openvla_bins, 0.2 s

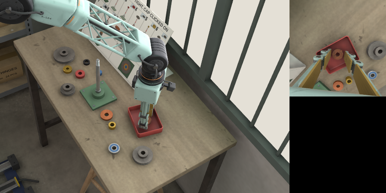R 5 79 1667, -7 62 78, -29 73 -61, 52. Camera 1379, 7 -62 -78

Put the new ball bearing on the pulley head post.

129 122 122 128 128 128 75
